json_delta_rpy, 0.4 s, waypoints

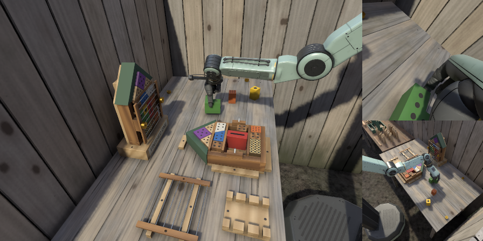R 742 148 79, 0 1 -100, 56 -83 0, 48, tips 19 11 149, 20 102 150, 8 53 77, -14 50 69. Base. Camera 168 874 637, 60 -53 -59, -71 -70 -10

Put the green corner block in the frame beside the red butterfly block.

{"arm": {"position": {"x": -27.2, "y": 7.2, "z": 63.9}, "rotation": {"roll": 0.5, "pitch": -0.3, "yaw": 6.3}, "grip": 0.29, "thumb": {"thumb_x": 1.3, "thumb_y": 26.6, "thumb_z": -3.0}, "index": {"index_x": 2.4, "index_y": -26.8, "index_z": -3.0}, "middle": {"middle_x": 0.0, "middle_y": 1.0, "middle_z": -1.2}, "ring": {"ring_x": 0.0, "ring_y": 1.2, "ring_z": -1.4}}}
